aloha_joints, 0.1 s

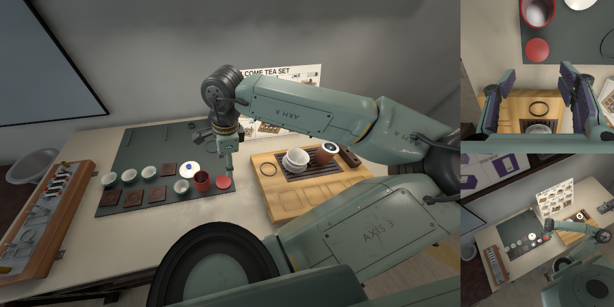R joints 85 109 -67 135 -61 92 -36, 520 -60 134, 0 -1 -100, 100 1 0, 68. Torso joints 604. Base. Head -11 50. Camera 231 -15 529, 63 -12 -77, -19 -98 0
[1.486, 1.904, -1.174, 2.361, -1.063, 1.605, -0.633, 0.56, 0.604, 0.000, 0.000, 0.000, -0.191, 0.874]

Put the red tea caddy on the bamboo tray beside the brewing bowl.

[1.333, 1.909, -1.178, 2.390, -1.059, 1.577, -0.451, 0.56, 0.604, 0.000, 0.000, 0.000, -0.192, 0.874]
